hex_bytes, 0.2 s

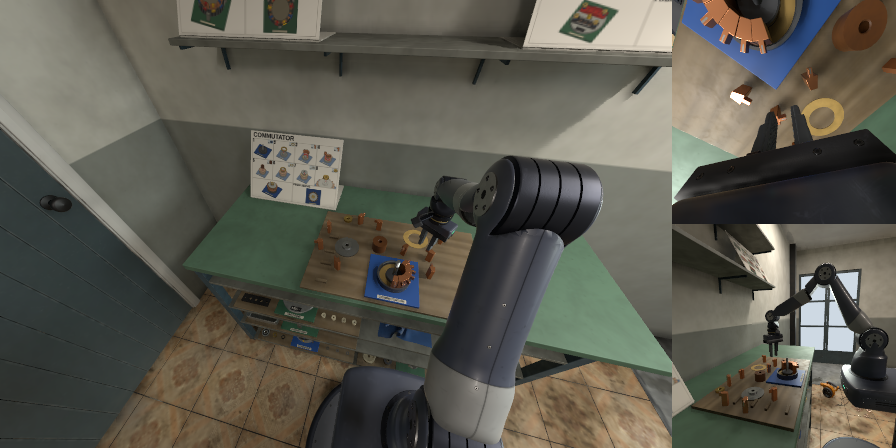R 303 588 478, -1 100 0, -65 -1 76, 22. Base. Camera 690, 0 72 70, 100 0 0

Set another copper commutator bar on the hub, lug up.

5887F88178157F86D9CC4800800800
